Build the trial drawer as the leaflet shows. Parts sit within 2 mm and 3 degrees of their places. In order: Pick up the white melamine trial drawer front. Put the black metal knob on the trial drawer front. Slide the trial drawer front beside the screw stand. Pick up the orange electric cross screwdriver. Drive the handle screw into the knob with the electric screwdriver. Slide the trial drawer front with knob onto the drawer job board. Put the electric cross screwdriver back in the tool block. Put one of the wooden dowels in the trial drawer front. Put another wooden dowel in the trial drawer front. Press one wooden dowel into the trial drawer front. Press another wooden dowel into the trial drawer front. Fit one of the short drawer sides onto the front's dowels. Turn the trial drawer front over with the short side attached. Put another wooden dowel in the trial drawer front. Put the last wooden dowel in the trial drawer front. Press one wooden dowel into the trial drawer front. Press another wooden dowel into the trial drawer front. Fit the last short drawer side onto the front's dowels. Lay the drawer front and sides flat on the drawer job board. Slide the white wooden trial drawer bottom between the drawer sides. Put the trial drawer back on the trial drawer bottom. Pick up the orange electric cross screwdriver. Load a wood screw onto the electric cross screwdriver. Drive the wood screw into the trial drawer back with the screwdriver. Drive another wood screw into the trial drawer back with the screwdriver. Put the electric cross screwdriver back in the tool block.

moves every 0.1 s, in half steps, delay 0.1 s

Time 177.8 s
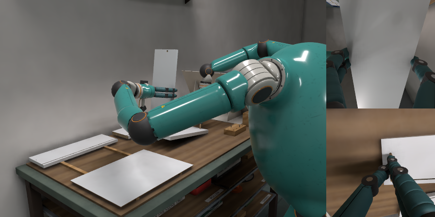C514 R544603607488599491435485425000t500519643i512521657m488522658e622522616 L497559562564516576424500564110t500565646i512438647m488438647e485566449

R499516497500500500500t500520482
R498518499t500519482e494502498
R498518499t500519481m500493499
R499520497t500518482i500490499m500492499
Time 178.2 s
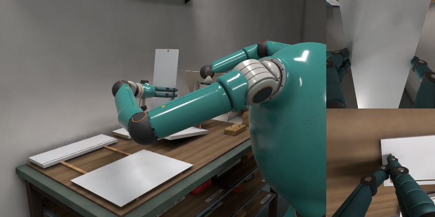C514 R544605607487599490435484425000t500519643i512521658m488522657e622522616 L498559562564516576423499564110t500565646i512438647m488438647e485566449

R499522497i500489498
R499524497t500518482i500488498
R501524498i500487498m500493499
Rt500518482
